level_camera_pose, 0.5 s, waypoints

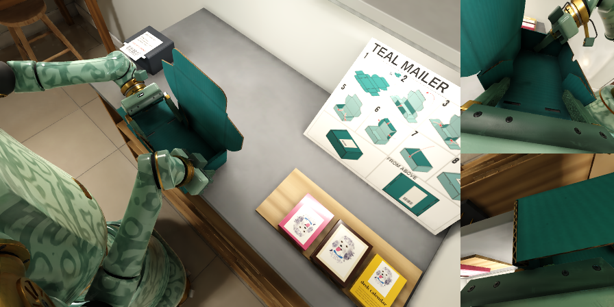R -30 654 301, 44 81 39, -65 -1 76, 10. L -164 650 431, 60 42 -68, -75 1 -66, 106. Base. Camera 675, 4 88 48, 100 -4 0
R492663325544581539435499576010 L459663358560542432425501434106 B500500500

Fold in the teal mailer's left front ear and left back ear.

R493664325545580539435499576008 L460663357560542432425501434106
